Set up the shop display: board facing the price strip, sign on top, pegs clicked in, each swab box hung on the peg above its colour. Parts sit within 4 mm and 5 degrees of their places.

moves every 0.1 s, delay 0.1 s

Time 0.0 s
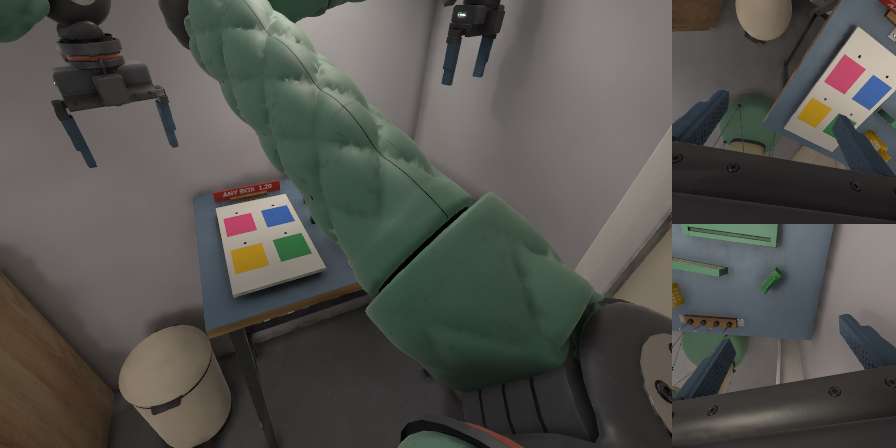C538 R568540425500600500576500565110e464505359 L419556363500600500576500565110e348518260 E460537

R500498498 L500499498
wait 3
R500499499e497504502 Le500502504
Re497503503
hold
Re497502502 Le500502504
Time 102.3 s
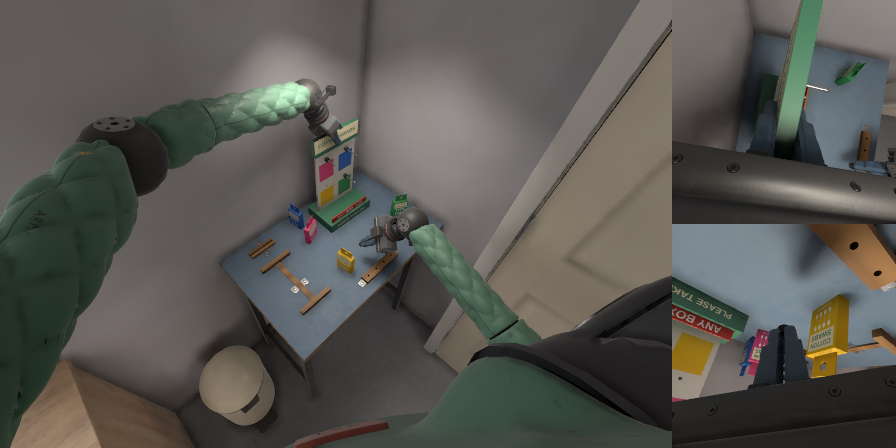C550 R522708403442577526505536407004e614672277 L499651464536587534568500427015e421572336 E477549

R491489526516492507500
R491490525516493506500
R490490525516493506500
R489490525517493506500
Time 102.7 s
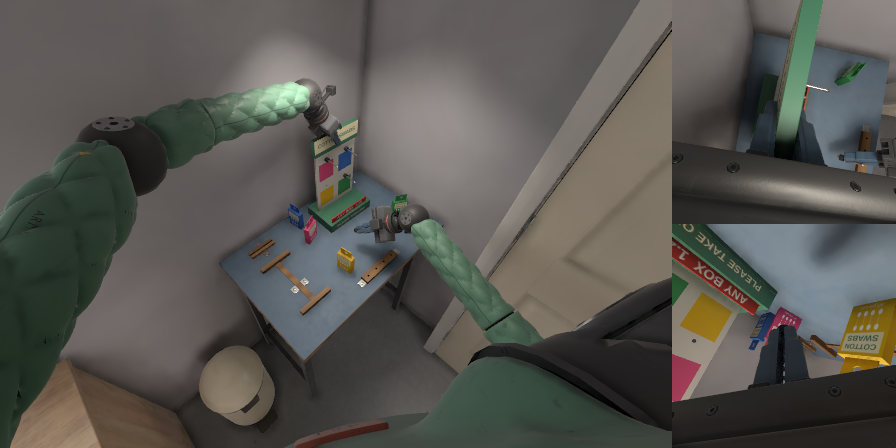C550 R519705414431563535511557419004e612672281 L499651464536587534568500427015e421572336 E477549

R489490524517494506500
R488490525517494505500
R488490524517494505500
R487490524518495505500
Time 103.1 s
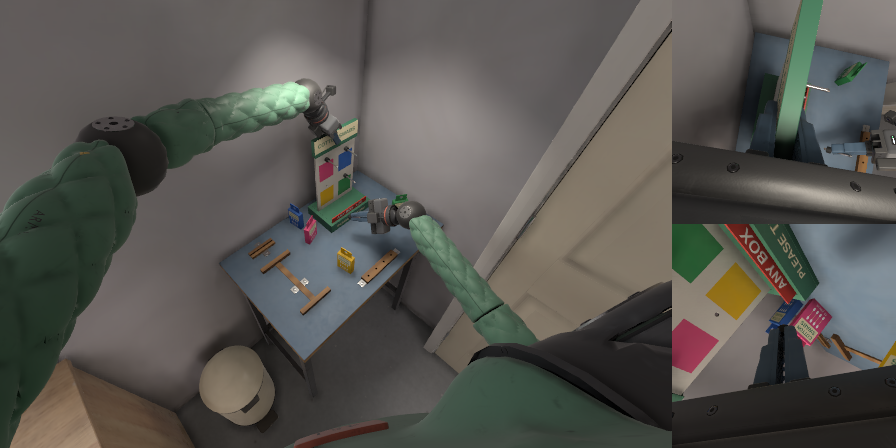C550 R514701426422547541513576436004e607673287 L499651464536587534568500427015e421572336 E477549

R486491523518496505500
R485491523518497505500
R485492522518497504500
R484492523519498504500
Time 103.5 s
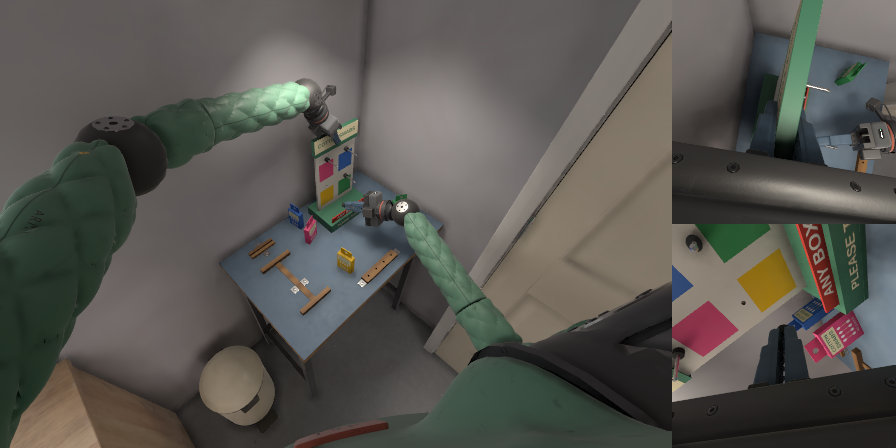C550 R508698436416530545510591459004e596676291 L499651464536587534568500427015e421572336 E477549

R484493521518499504500
R484494520518499504500
R484494519517500503500
R486495514513500502500
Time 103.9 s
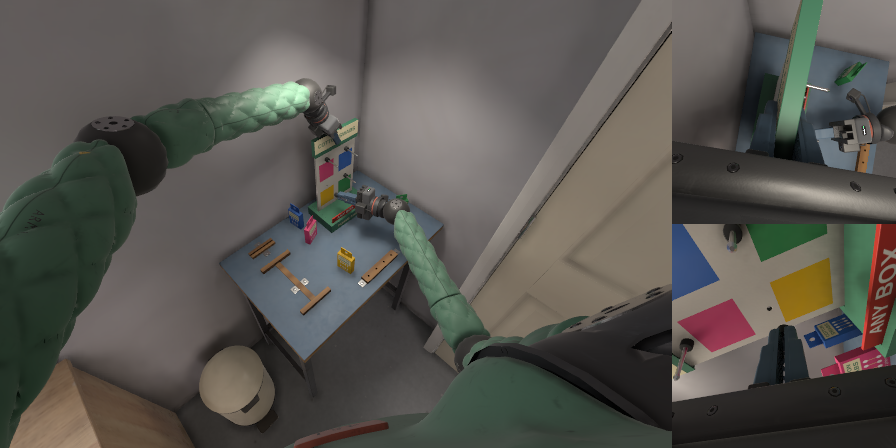C550 R502695446413511548504599486004e579678296 L499651464536587534568500427015e421572336 E477549

R490496509509500502500
R495497505505501501500
R499499501502501500500
hold
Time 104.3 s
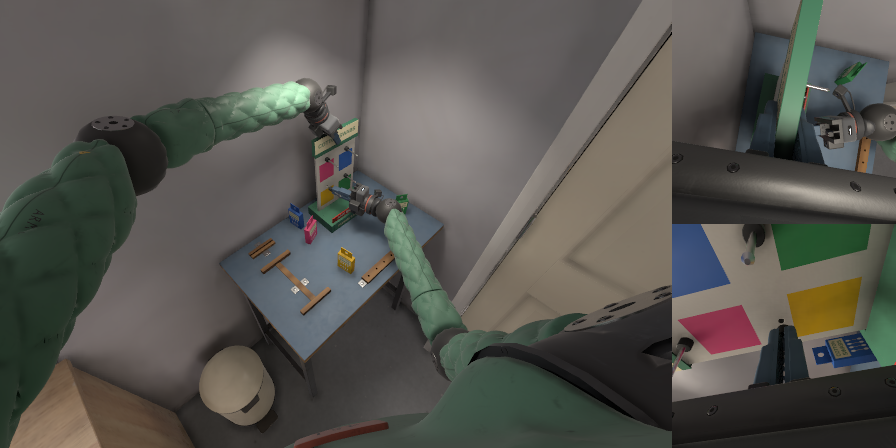C550 R497694451413501550501600500004e569679299 L500651464536587534568500427015e421572336 E477549

hold
R497497500501499500500
R495496501501498501500
R494497503
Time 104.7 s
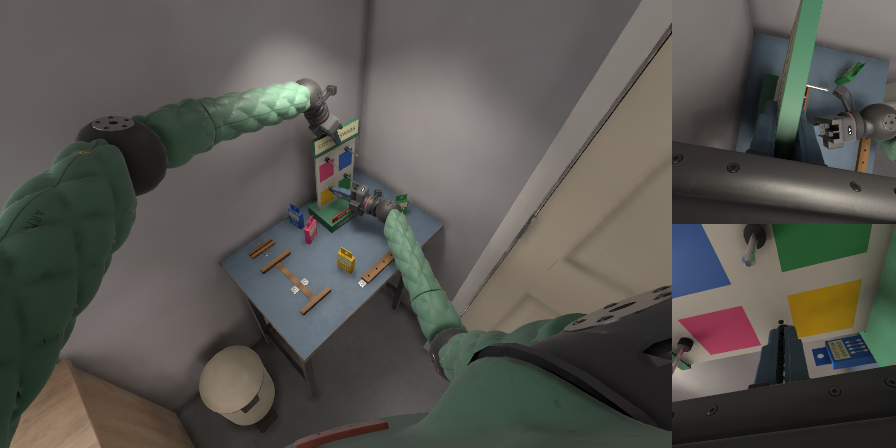C550 R497694451413500549501600502004e568678300 L499651464536587534568500427015e421572336 E477549

R494498504500499500500
R494498504
R493498505
R491498506
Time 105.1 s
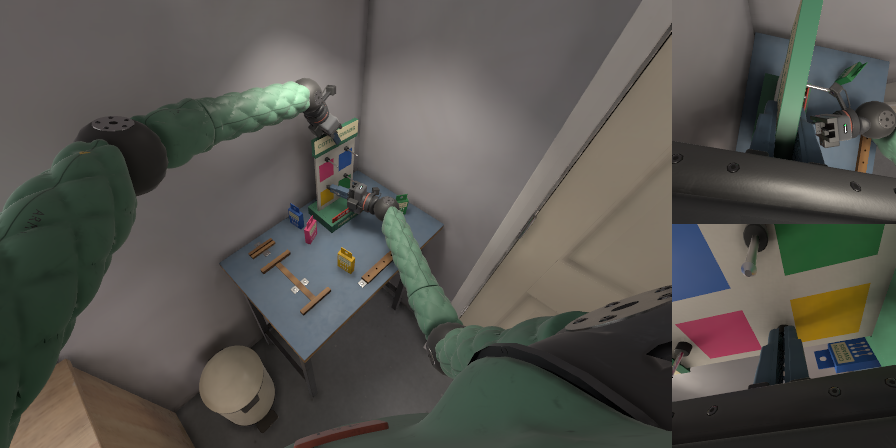C550 R495694453412500548500600502004e567678302 L499651464536587534568500427015e421572336 E477549

R490498507
R491498506
R493498504
R495498502
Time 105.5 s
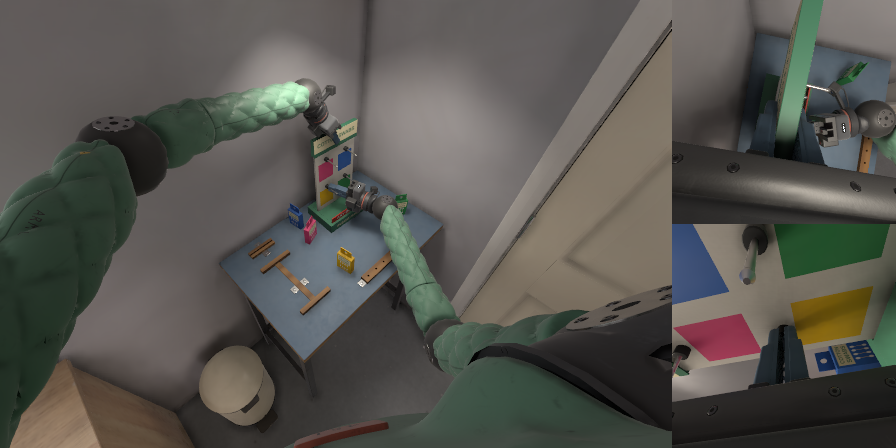C550 R494694454412500547500600502004e565677304 L499651464535587534568501427015e421572336 E477549

R498498500
R500498498
R501498497
R501498497
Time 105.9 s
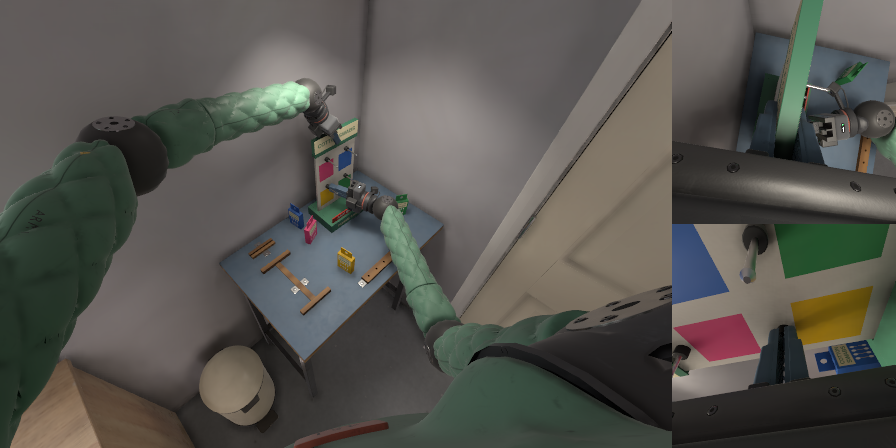C550 R494694454412500548500600502004e566677303 L499651464536587534568500427015e421572336 E477549

hold
hold
R500498497500500500518
hold
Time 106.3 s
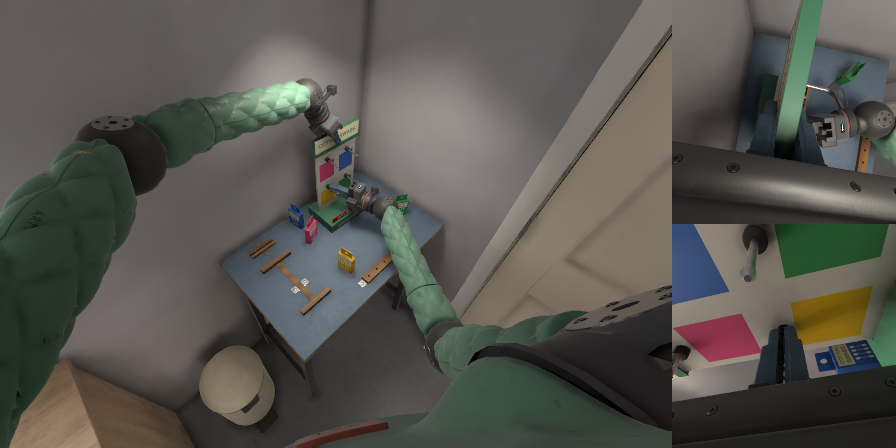C550 R495694453412500548501600502004e566677303 L500651463536587534568500427015e421572336 E477549

hold
hold
R506499496 L499503500
R517499490 L496500503
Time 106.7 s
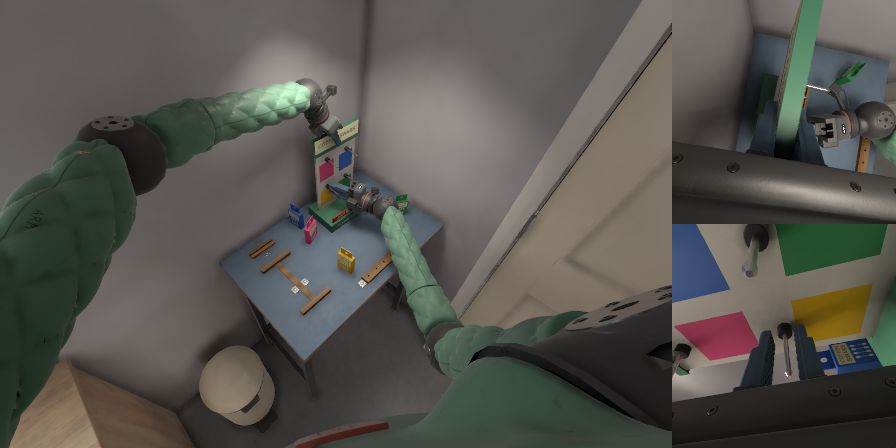C550 R495694453412500548500600502022e566678302 L500651464536587534568500427015e421572336 E477549

R523499486500500499500 L496498504
R522498486500501498500 L497498502
R518497486500503495500 L499498500
R513496485499505492500
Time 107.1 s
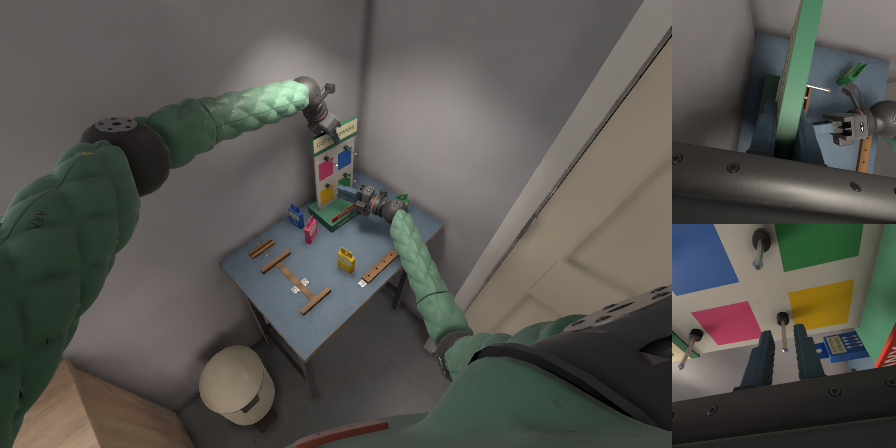C550 R503694448413501549502600501022e573679296 L499651465536587533568499427015e422572335 E477549

R508494483498507489500 L500498499
R504492480498508486500 L500498498
R501490476497509485540 L501498497
R498490474497509485540e533494489 L501498497
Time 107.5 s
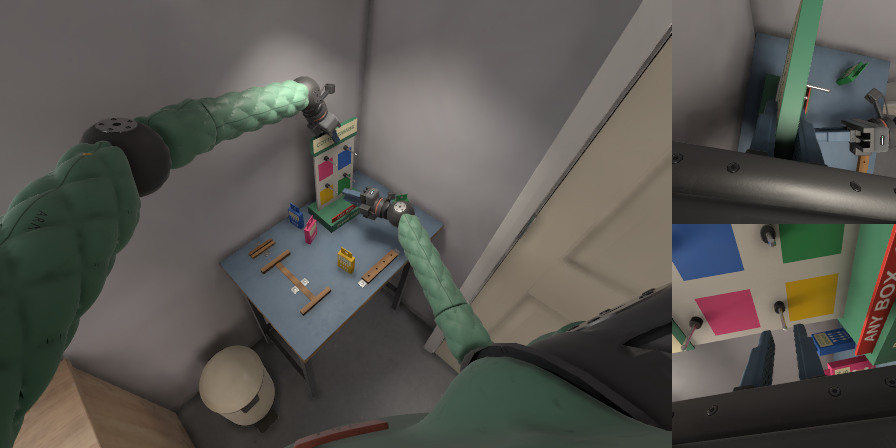C550 R507692441419516557518598498022e586679287 L498651465536587533568500426015e422573335 E477549

R495490473497508485540e519497490 L501498497
R494491473497508484537e495505485
R494493473497508484500e474512480 L499498498501499499521
R494494473496508484500
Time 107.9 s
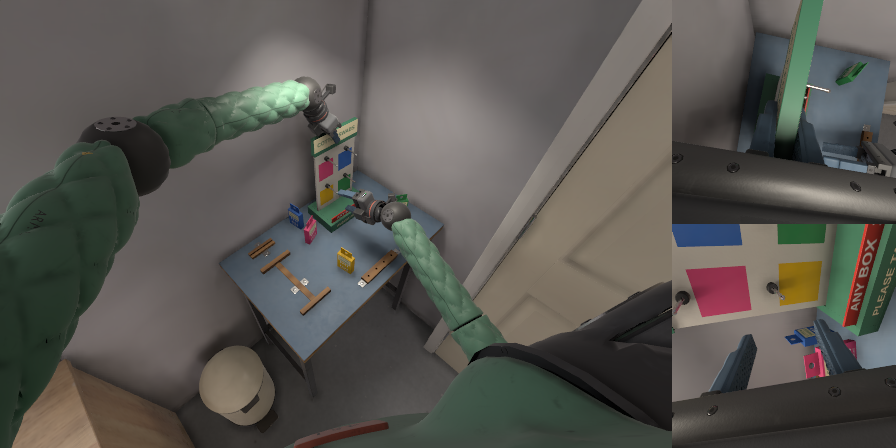C550 R506688430433536565539591490062e593679279 L499651464536587533568500427015e421572335 E477549

R494496473496508483500 L497493496
R494497472495508483500 L495483491500500500500
R495498471495508483500 L490473487e489486501
R495499470495507483500 L489468484
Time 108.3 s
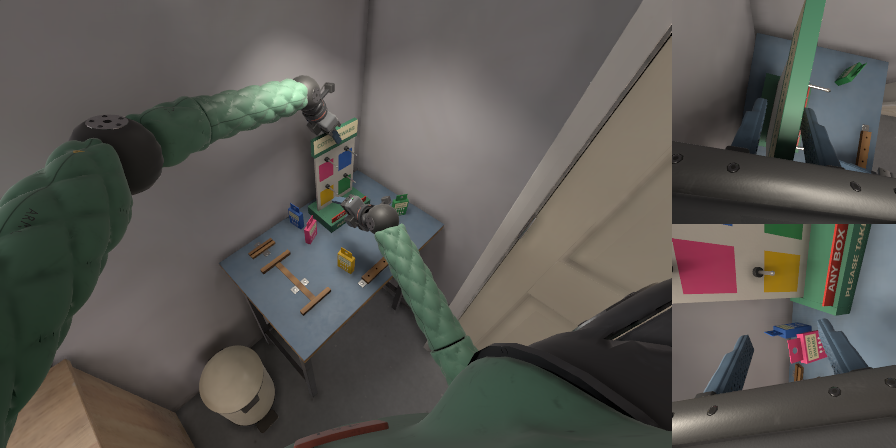C550 R504687419452554569558578479069e580685267 L498648463536587534568500427036e418570335 E477549

R495501470495507483500 L489471485
R495502470494507483500 L491477488501500500500
R496504471494506484500 L490484487503500499500
R496506470493506483500 L485486481507500498500e468492490
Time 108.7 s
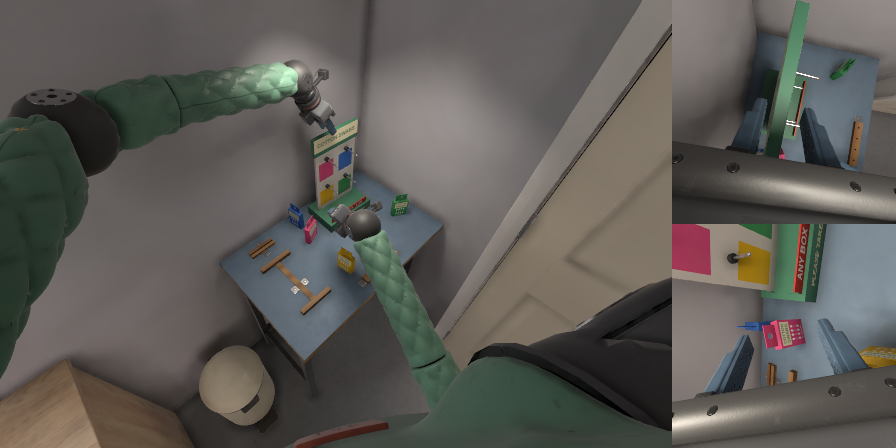C550 R503687407475569568573560466069e569687260 L494637458536587534568501427036e408561334 E477549

R497508470493506483500 L479485472510500498500e456486485
R497510470493506484500e484501498 L474484463511501497500e449484480
R499513470493506484500e485504501 L470484457513501497500
R501516473492506484500e485504502 L470487456513500497500
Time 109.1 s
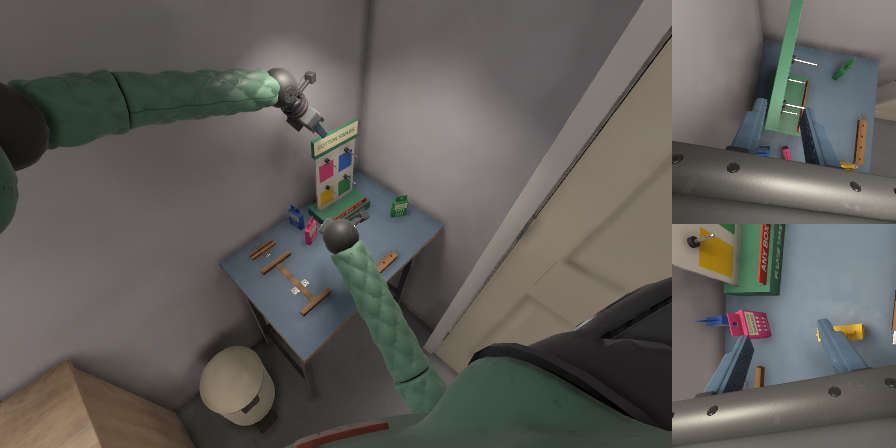C550 R502692394500578562581537454069e562688255 L486632447539580546568508427036e387552326 E477549

R503517477492506484500e486500504 L472486458513500497500e451495471
R506521483492506485500e488500507 L473490458512501497500
R507521489493505487500e490500510 L476491463511501498500
R506515496494504490500 L481493472509500498500
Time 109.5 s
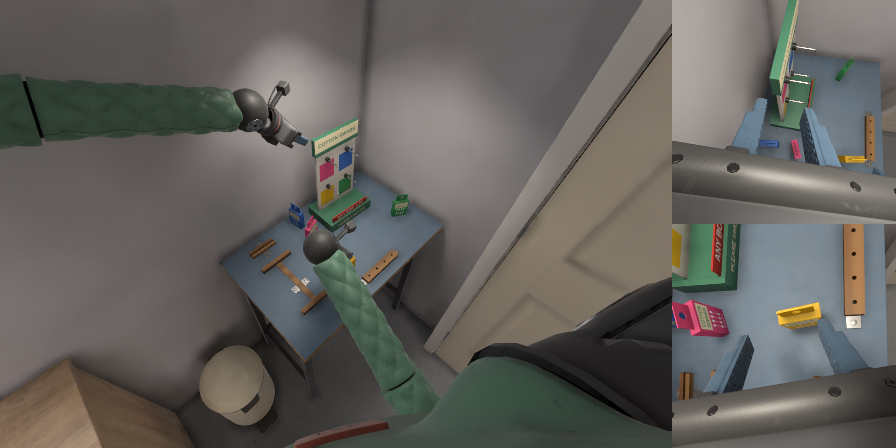C550 R504699385524582552582512444069e558688255 L474626430542568560569520430036e365547313 E477549

R504508499496503494500 L489495482506500499500
R503503500 L496498491
hold
L503499499500500500500
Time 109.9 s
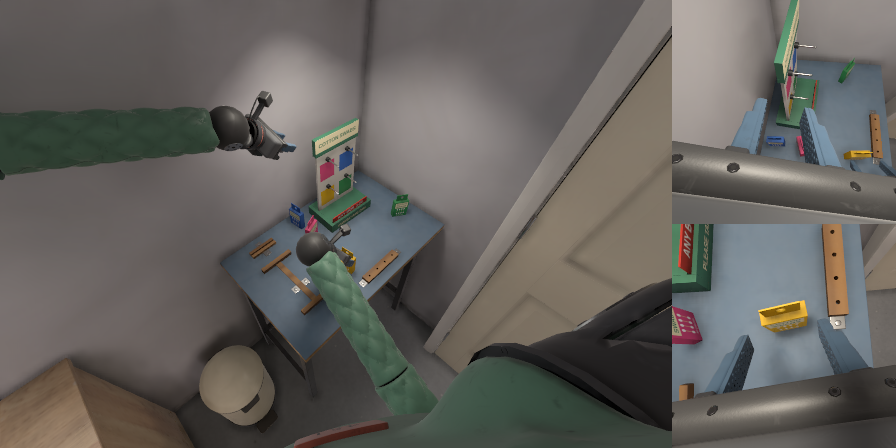C550 R506704384534582546580500440069e557688257 L468624421543561566569525432036e355554305 E477549

hold
hold
hold
hold
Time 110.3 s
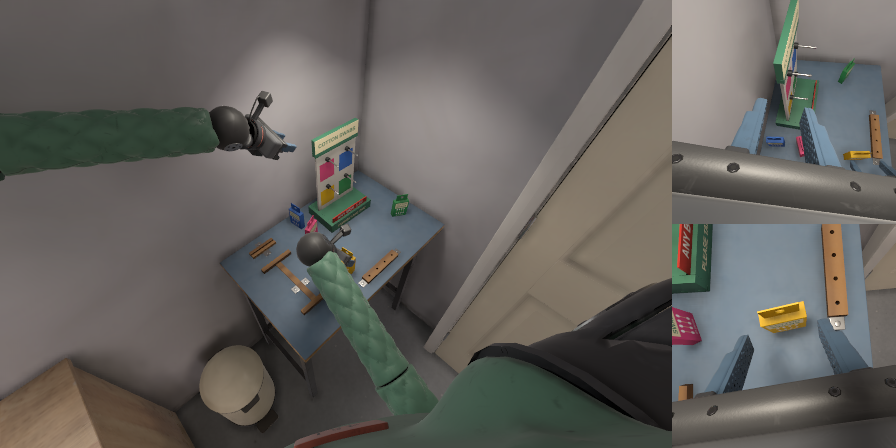C550 R506704384534582546580500440069e557688257 L468624421543561566569525432036e354554304 E477549

L502501499
hold
hold
hold
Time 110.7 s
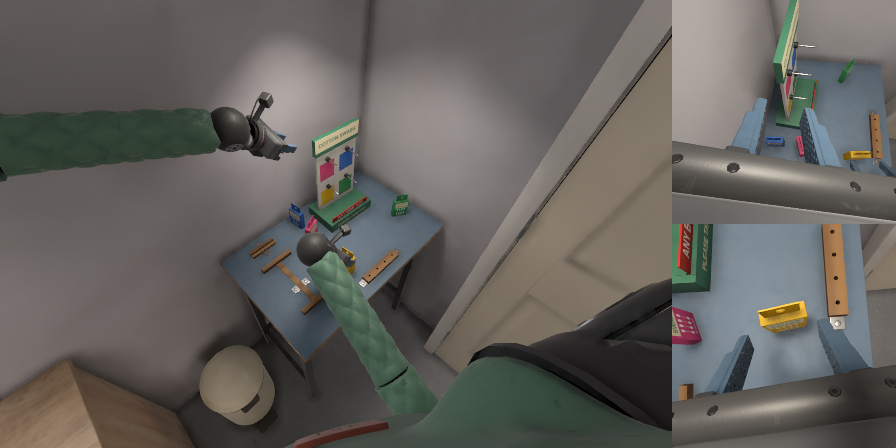C550 R506704384534582546580500440069e557688257 L468624421543561566569525432036e354555305 E477549

R504508504500499499500
R508517510
R511521513
R511521512
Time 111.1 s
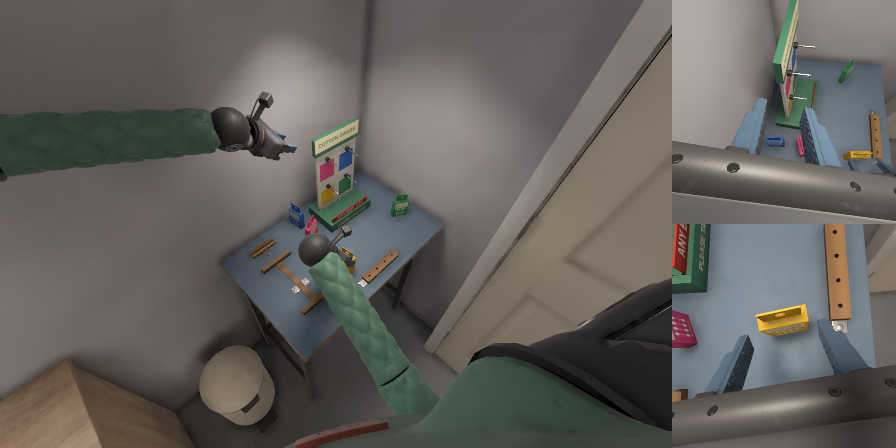C550 R507708387534582546581499441069e558688258 L468624421543561566569525432036e354555305 E477549

R509518510
R506512507e504499510 L501499498
R503506503
hold
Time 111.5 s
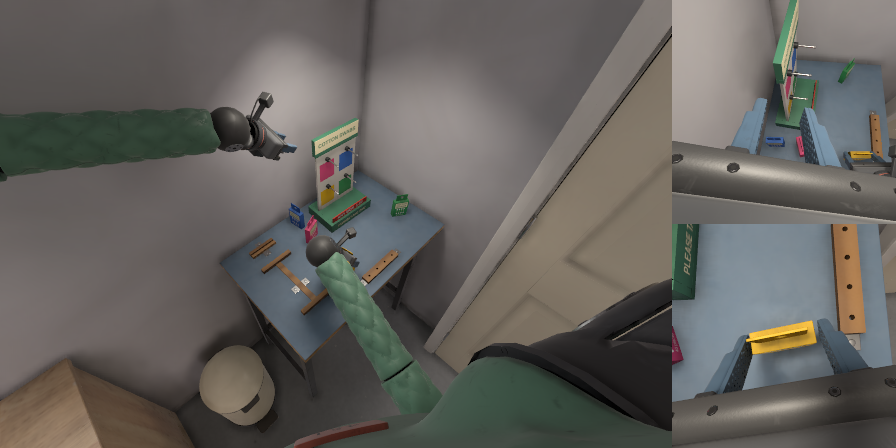C550 R511716391534582546581499441069e560688260 L468624421543561566569525432036e354555304 E477549

hold
R500498499500499500497
hold
hold
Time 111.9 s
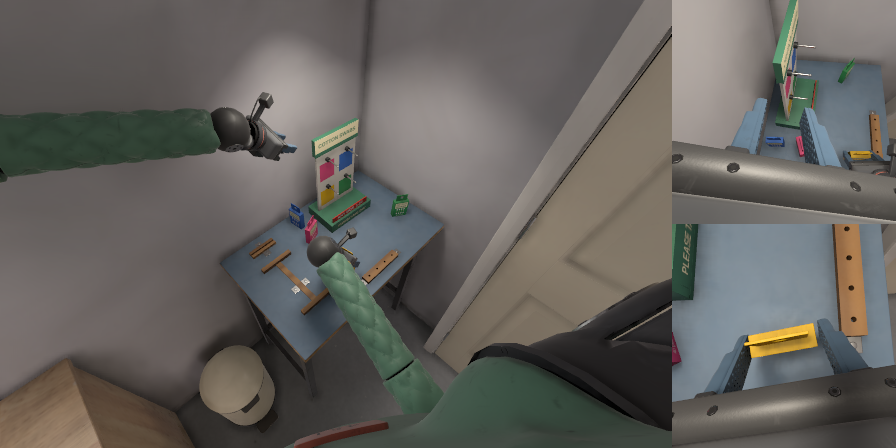C550 R511717391534582546581499442066e561688260 L468625421543561566569525432036e354555305 E477549

R500499499500500500497
hold
R500498499500500500497
hold
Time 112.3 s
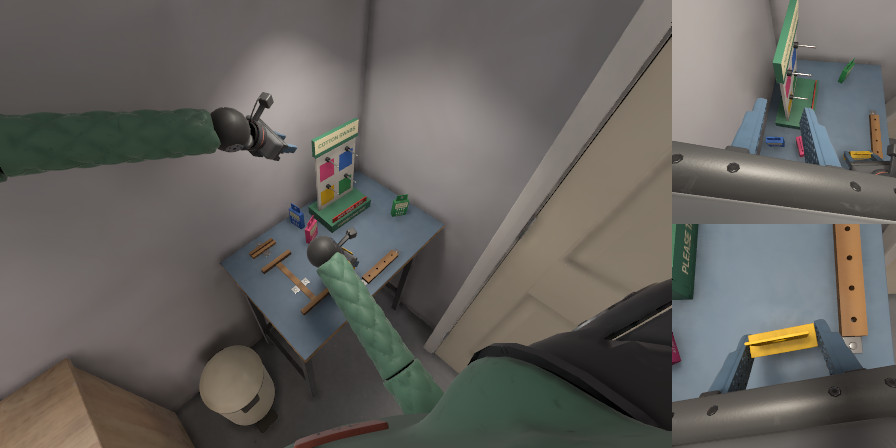C550 R511717391534582546581499442059e561688260 L468625421543561566569525432036e354555305 E477549

R500499499501500501497
hold
R501499499500500500497
hold
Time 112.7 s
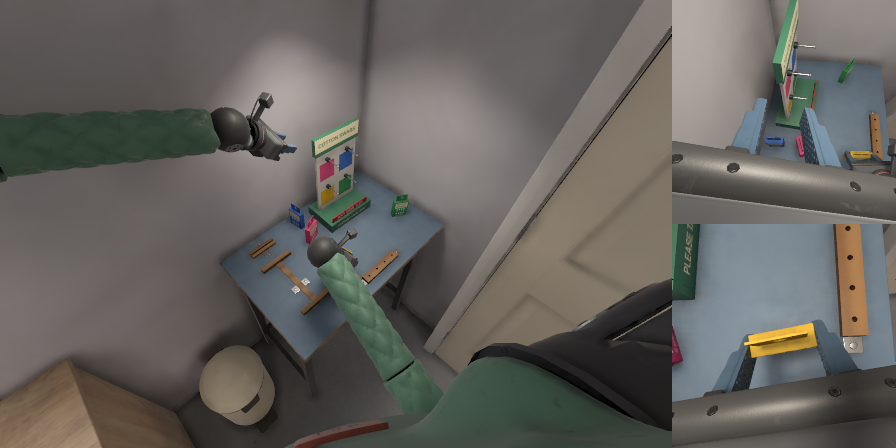C550 R511717391534582547581500442057e561688260 L468624421543561566569525432036e354555305 E477549

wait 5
R501499499
hold
hold
R500492499500499500500
R500485501500497501500
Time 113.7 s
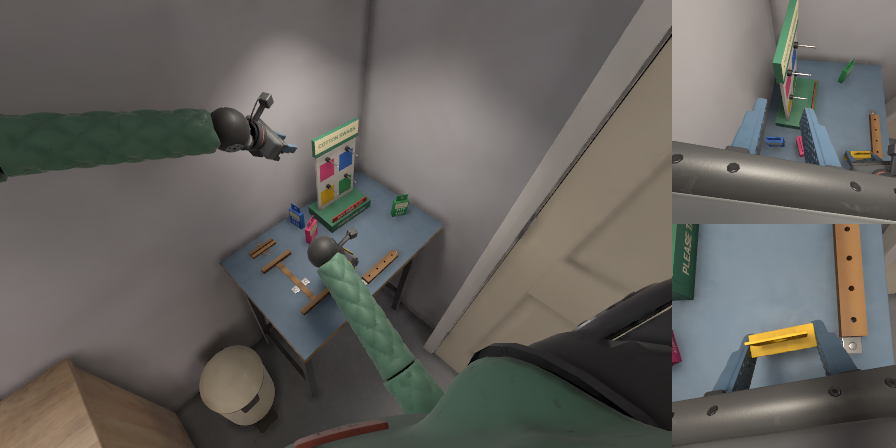C550 R511716391534582547581500442057e561688260 L468625421543561566569525432036e354555305 E477549

R499483507500492502500
R499485513500488502500
R499486518500484502500
R499488521500483502500
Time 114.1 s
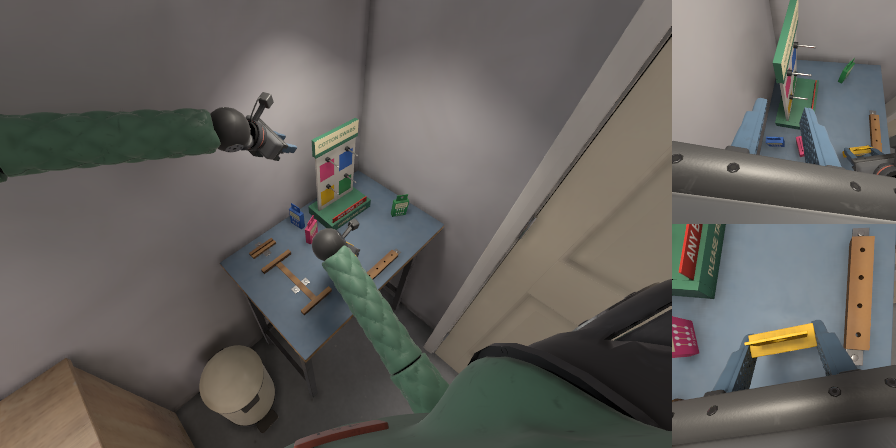C550 R511710396525583551589502454057e565687263 L468624421543561566569525432036e354555305 E477549

R499488523501482503500
R498488524501481503500e525493528
R499488523502481502500e526492529
R499488524503482502500e526491528
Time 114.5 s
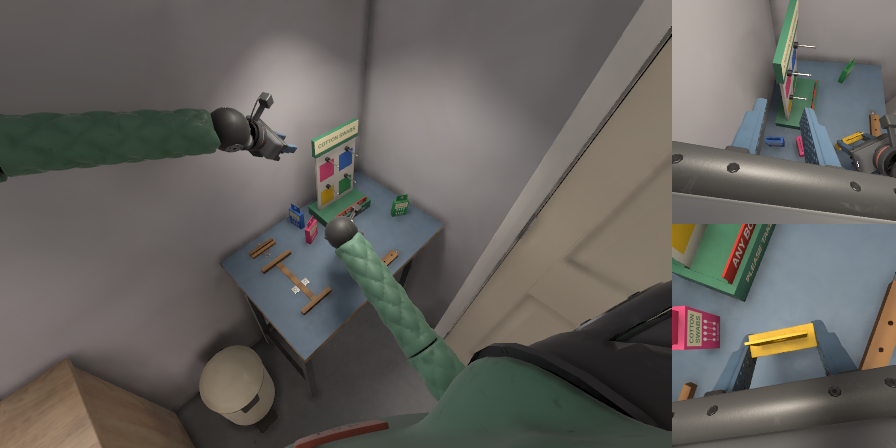C550 R510705406507583556598505480057e575685271 L468625421543561566569525432036e354555304 E477549

R499489523504483502500
R499488523504482502500
R499489522504482502500
R499488523505482502500
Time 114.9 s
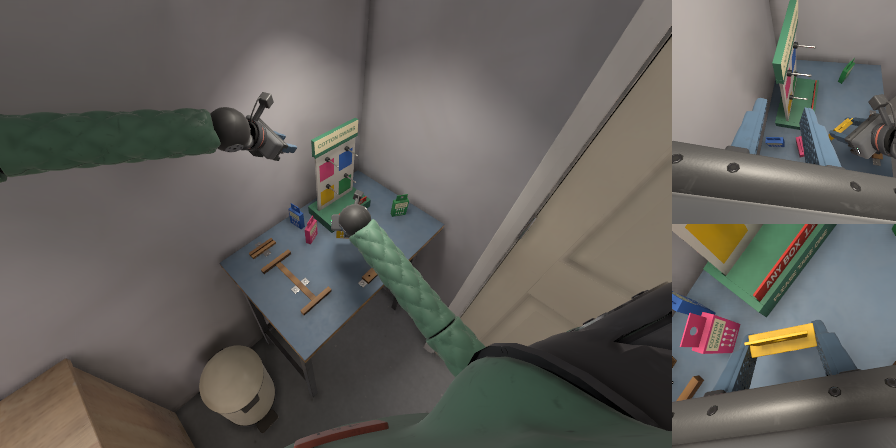C550 R509701416490580560599508506057e587681281 L468625421543561566569525432036e354555304 E477549

R499489524506482502500
R499489524507482502500
R498490522507483502500
R498490522508483501500
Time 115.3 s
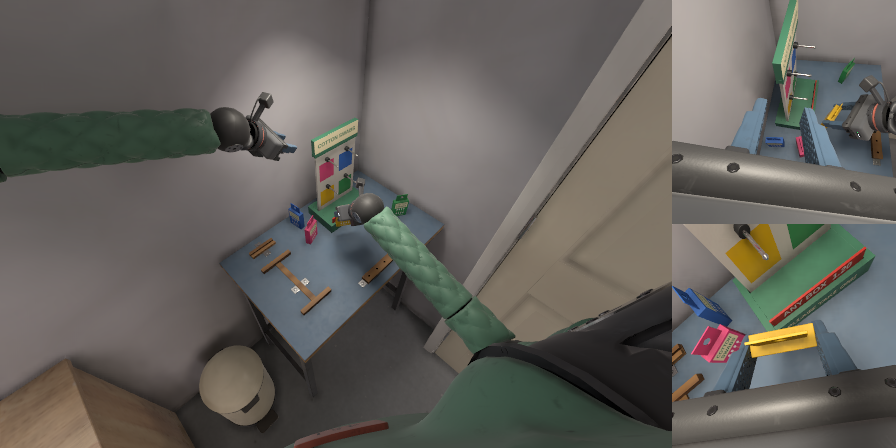C550 R508697427471574561594509533057e598675291 L468625421543561566569525432036e354555304 E477549

R498492522508484501500
R498494523509484502500
R495498521509484502500
R494502517509486502500
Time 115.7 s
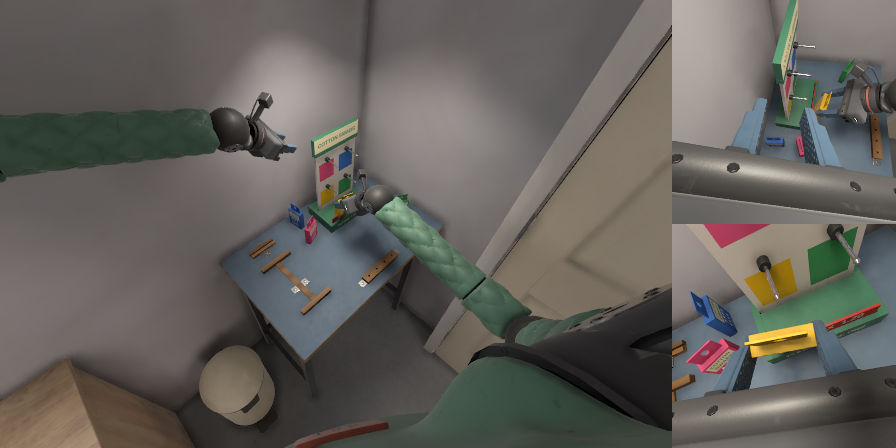C550 R507695437455565561583505556057e608667302 L468625421543561566569525432036e353555304 E477549

R494504512507489501500
R495504506505492501500
R496502501503496500500
hold
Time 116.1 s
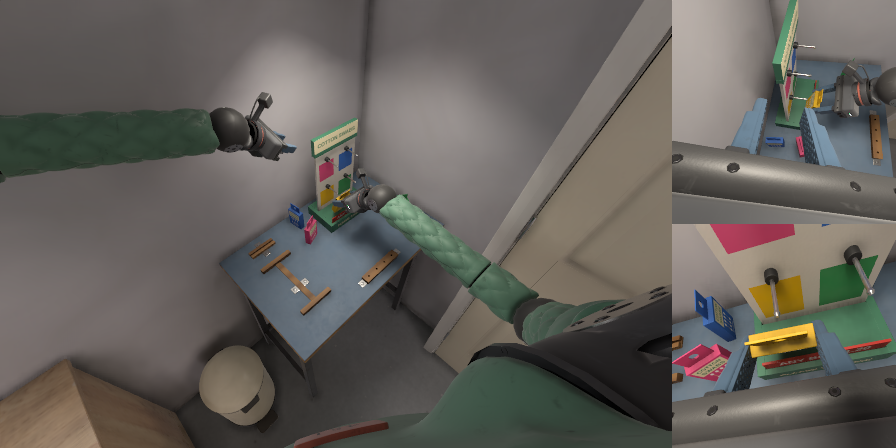C550 R505698442445559559573500568057e613661309 L468625421543561566569525432036e353555303 E477549

hold
hold
hold
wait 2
R499498498
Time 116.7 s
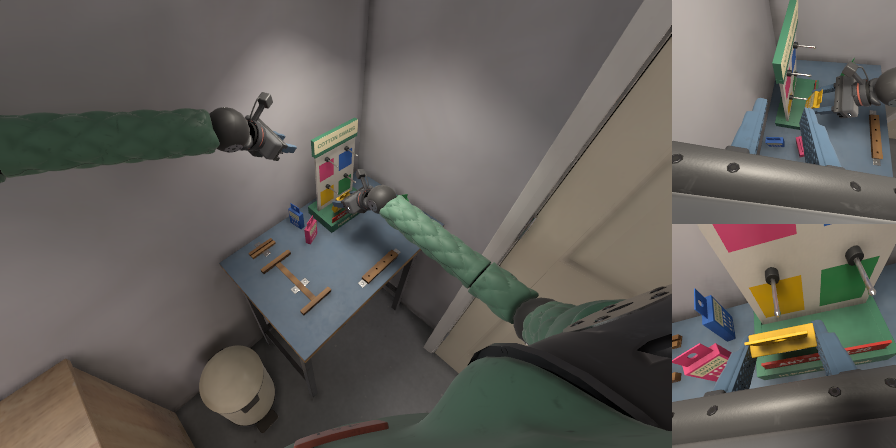C550 R505698442445559559573500568057e613661309 L468625421543561566569525432036e353555304 E477549

hold
hold
hold
R498503500498500498500
R496508502496500496500
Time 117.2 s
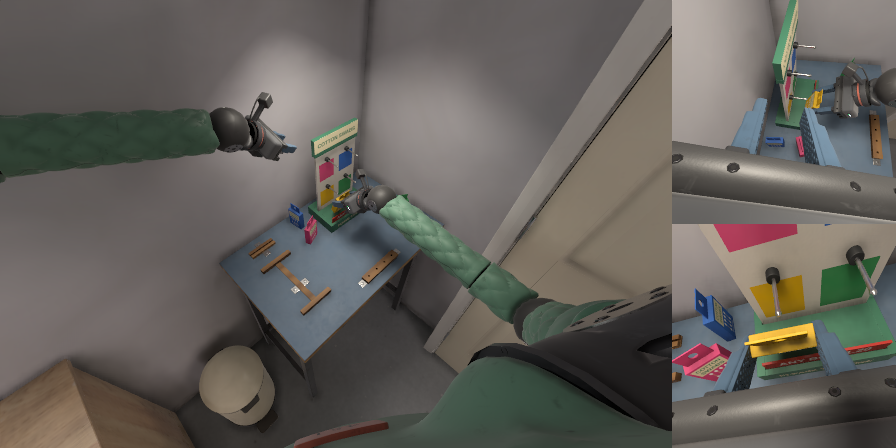C550 R504698442445559559573500568057e613661309 L468624421543561566569525432036e353555303 E477549

R494510504494500494500
R493509505493500493500
R494506504493501494500
R495502502495501495500
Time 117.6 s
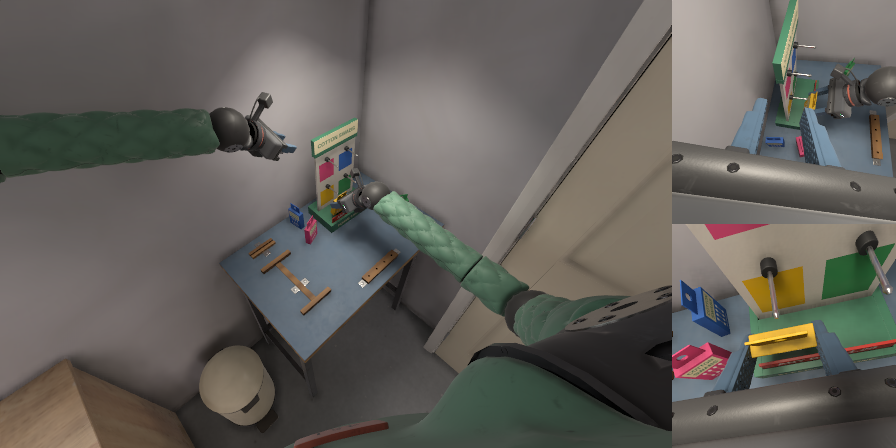C550 R502702444450567554573500568057e609660314 L468625421543561566569525432036e353555304 E477549

R495499502497500497500
R495498503497500498500
R495498504497500497500
R494498505496500496500
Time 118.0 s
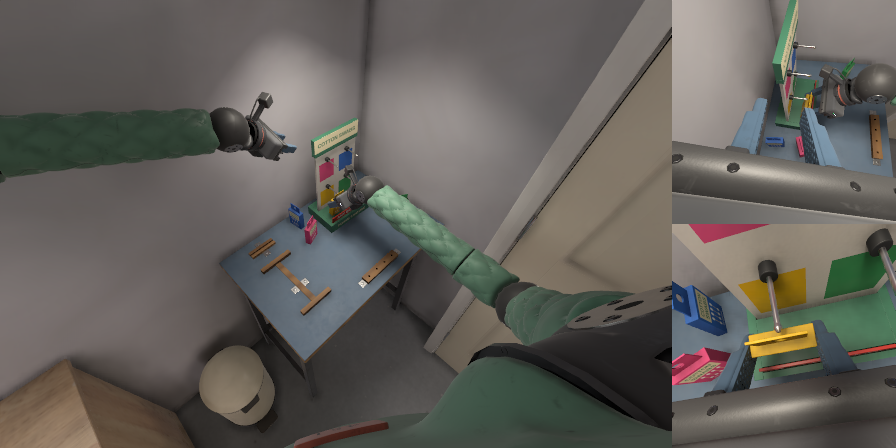C550 R501704446454573550574500567057e605659318 L468624421543561566569525432036e353555303 E477549

R494500505495500495500
R493499506495500495500
R494499505496500496500
R494499504
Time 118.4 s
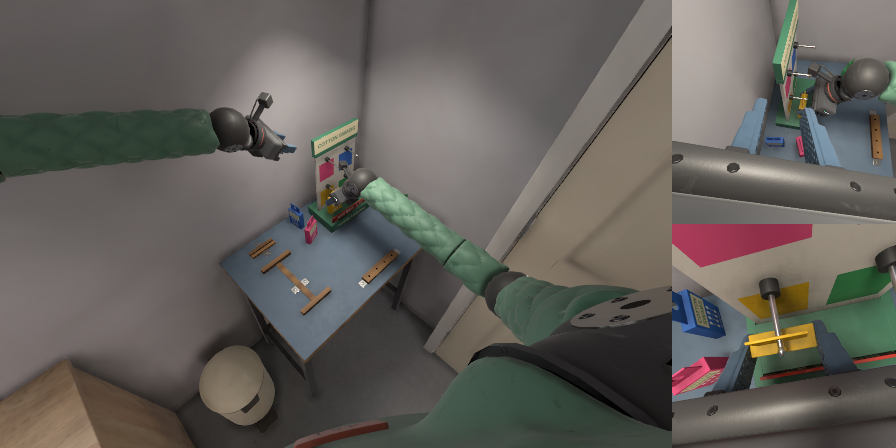C550 R498704448459579545574500568057e600657324 L468625421543561566569525432036e353555303 E477549

R496499501
R499498500500500500500
hold
hold
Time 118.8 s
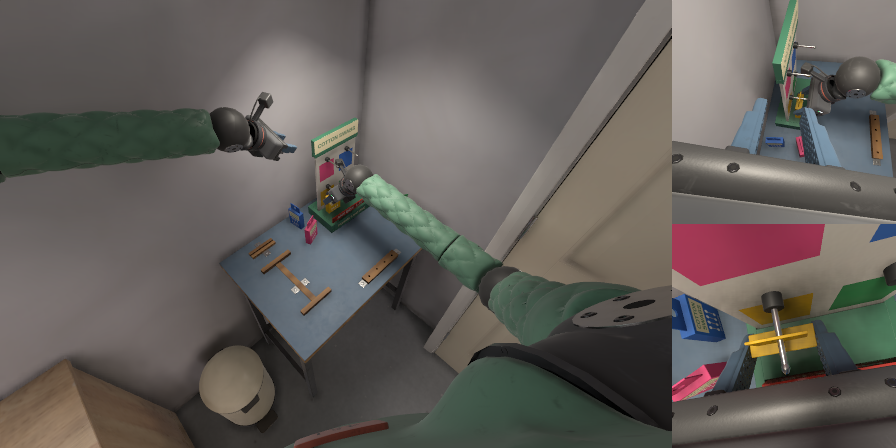C550 R497704450461581543574500568057e598657326 L468624420543561566569525432036e353555303 E477549

R499498499500500500512
hold
hold
R500498498
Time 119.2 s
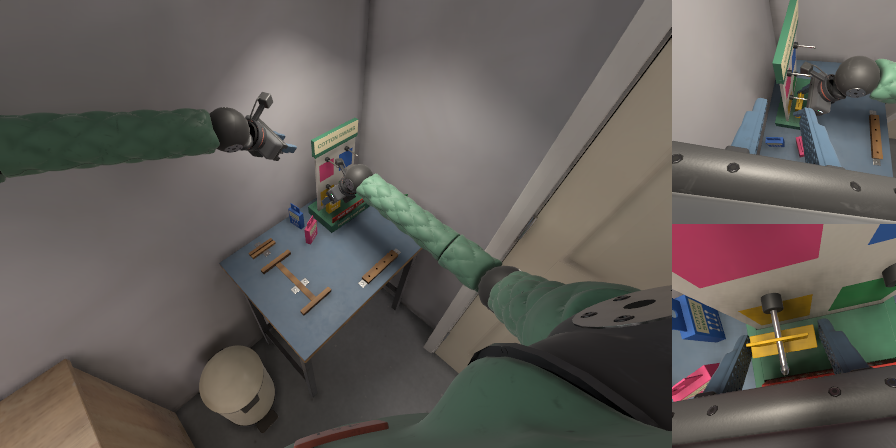C550 R496704450460581543574500568069e597657327 L468624421543561566569525432036e353555303 E477549

R501497497
R505489493
R509480489
R510477488
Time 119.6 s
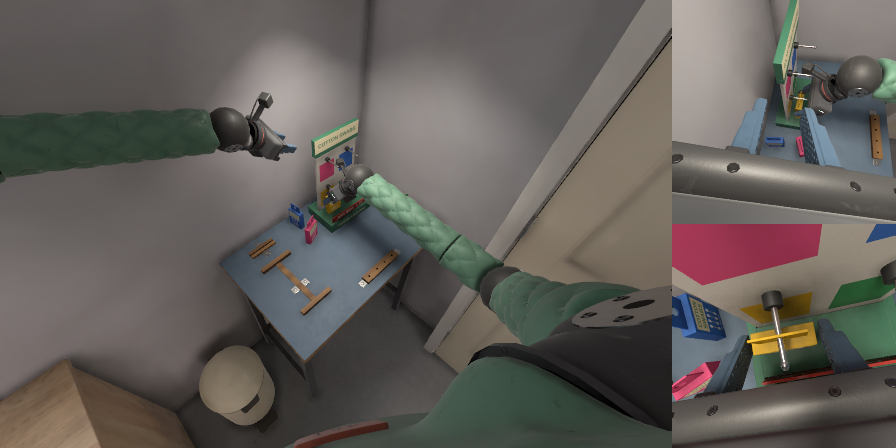C550 R498703449461581543574500568069e599657326 L468624420543561566569525432036e353555303 E477549

R509482488
R507492487500499500500
R505503484500498500500
R501511478501494502500
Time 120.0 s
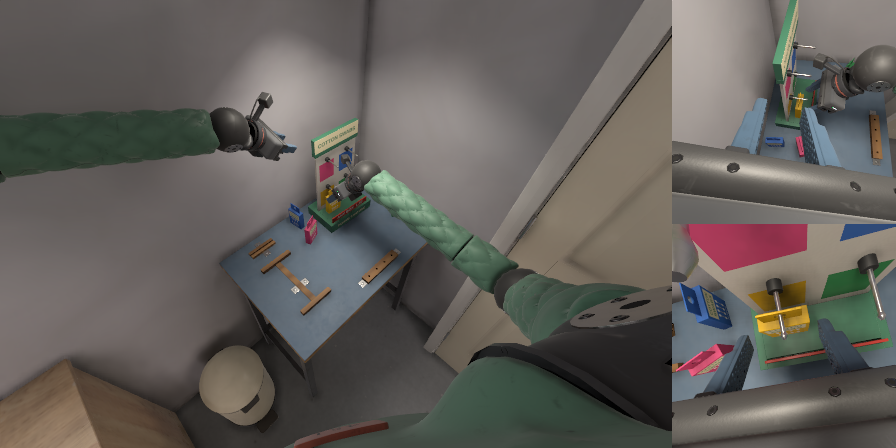C550 R501696444460581543573500568069e606655324 L468624421543561566569525432036e353555303 E477549

R496516470502490503500
R486514464503486505500
R477511461504485505500
R471507462504485505500
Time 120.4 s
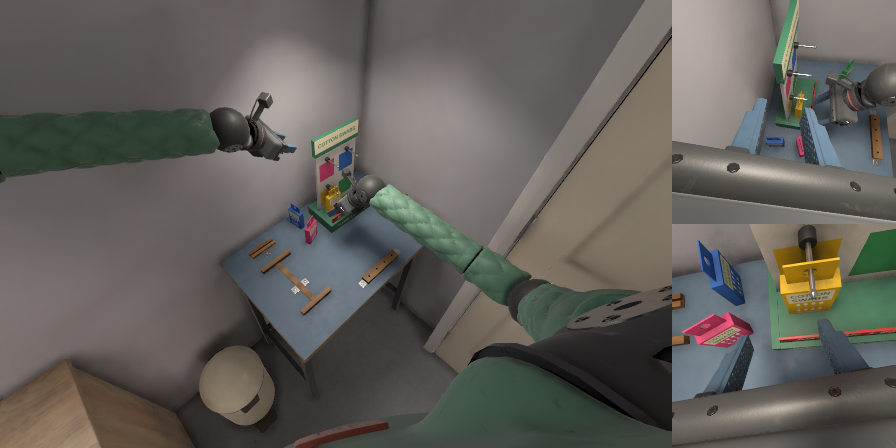C550 R499702432451578539563501577069e612656317 L468624421543561566569525432036e353555303 E477549

R468503466504486506500
R472502476503489505500
R480501487502492503500
R489499494
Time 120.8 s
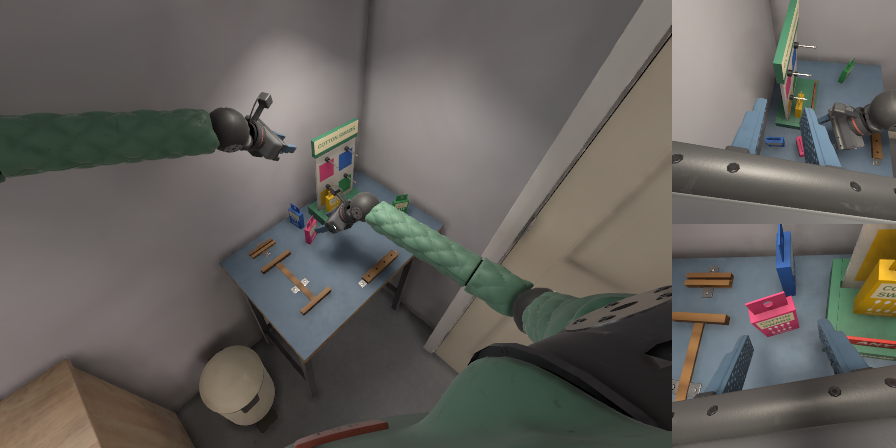C550 R487705419438572532547500588069e613658314 L468624421543561566569525432036e353555304 E477549

hold
R500498498
hold
hold
